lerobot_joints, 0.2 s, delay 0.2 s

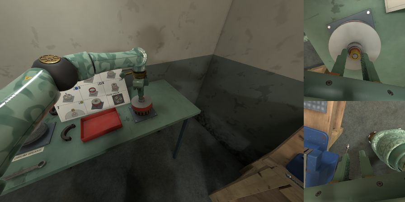R joints 113 125 -86 137 -135 135 -103, 205 -483 155, -1 -1 -100, -91 41 0, 21. L joints 110 18 -107 58 137 -101 162, 627 154 132, 0 0 -100, 100 5 0, 30. Torso joints 279. Base. Camera 174 14 484, 76 13 -64, 17 -99 0
{"right_j1.pos": 113.3, "right_j2.pos": 125.2, "right_j3.pos": -86.3, "right_j4.pos": 137.4, "right_j5.pos": -135.0, "right_j6.pos": 134.6, "right_j7.pos": -103.3, "right_grip.pos": 19, "left_j1.pos": 110.3, "left_j2.pos": 17.7, "left_j3.pos": -106.9, "left_j4.pos": 58.4, "left_j5.pos": 136.7, "left_j6.pos": -100.7, "left_j7.pos": 162.5, "left_grip.pos": 27, "t1.pos": 278.6, "forward.pos": 0.0, "left.pos": 0.0, "turn_left.pos": 0.0}

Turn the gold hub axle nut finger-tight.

{"right_j1.pos": 113.4, "right_j2.pos": 125.3, "right_j3.pos": -86.3, "right_j4.pos": 137.4, "right_j5.pos": -135.0, "right_j6.pos": 134.6, "right_j7.pos": -103.3, "right_grip.pos": 19, "left_j1.pos": 110.2, "left_j2.pos": 17.7, "left_j3.pos": -106.8, "left_j4.pos": 58.2, "left_j5.pos": 136.7, "left_j6.pos": -100.7, "left_j7.pos": 162.2, "left_grip.pos": 1, "t1.pos": 278.5, "forward.pos": -0.1, "left.pos": 0.0, "turn_left.pos": 0.0}
